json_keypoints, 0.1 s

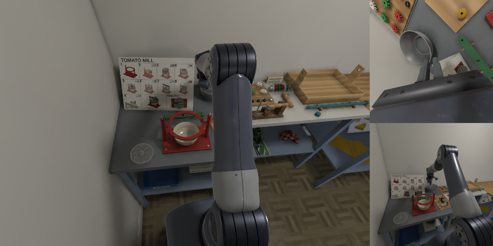R 708 -137 188, 36 -26 -89, -72 53 -45, 11. Base. Head -12 51. Camera 16 137 777, 62 -13 -78, -21 -98 0
{"arm": {"points": [664.0, -105.4, 295.5, 718.8, -145.0, 195.1, 696.4, -128.6, 181.2]}, "base": [0.0, 0.0, 0.000], "head": [-0.213, 0.889]}

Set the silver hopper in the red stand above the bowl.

{"arm": {"points": [671.7, -111.8, 278.6, 734.1, -156.8, 182.9, 696.6, -129.4, 159.6]}, "base": [0.1, 0.1, 0.000], "head": [-0.211, 0.889]}
